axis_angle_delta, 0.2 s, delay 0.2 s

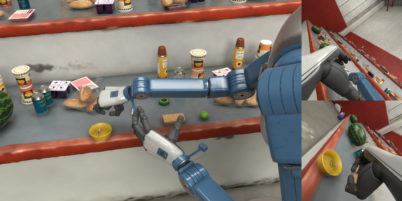R 921 17 81, 45 -17 -87, 74 62 26, 4, tips 24 48 155, 25 85 157, 9 62 105, -14 57 94, -30 55 85. L 535 94 278, 58 -80 14, -76 -59 -26, 136, tips 21 15 175, 30 -148 177, 6 -149 178, -18 -150 173, -40 -147 146. Camera -24 834 963, 53 -65 -55, -79 -61 -4

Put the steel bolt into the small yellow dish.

right position: -1.5 -10.7 -0.3; rotation: 0.52 0.85 -0.08 10.4; gripper: 1.2; thumb: 0.0 -0.5 0.0; index: -0.1 0.5 -0.1; middle: 0.0 0.1 0.0; ring: 0.0 0.0 -0.1; little: 0.0 0.0 0.0
left position: 0.0 0.0 0.0; rotation: 0.92 -0.16 0.35 0.1
